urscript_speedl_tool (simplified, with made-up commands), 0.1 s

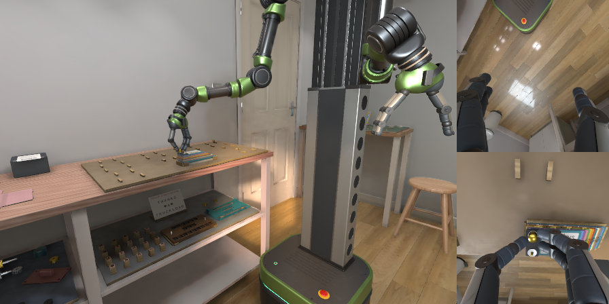R -222 205 1020, 1 100 1, 66 -1 75, 15, tips 0 -17 145, 12 15 147, -12 15 147. L 441 82 557, 0 100 0, 97 0 -25, 126, tips 0 75 145, 12 -74 147, -12 -74 147. Base. Camera 295, -1 22 98, 100 3 0

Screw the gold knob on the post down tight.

right: speedl(in_tool([-0.007, 0.007, -0.002, 0.00, 0.02, -1.99]), a=5)
right: rq_move(225)
right: set_thumb([0.000, 0.000, 0.000])
right: set_index([0.000, 0.000, 0.000])
right: set_middle([0.000, 0.000, 0.000])
left: speedl(in_tool([0.000, 0.000, 0.000, 0.00, 0.00, 0.00]), a=5)
left: rq_move(0)
left: set_thumb([0.000, 0.000, 0.000])
left: set_index([0.000, 0.000, 0.000])
left: set_middle([0.000, 0.000, 0.000])
set_base([0.000, 0.000, 0.00])
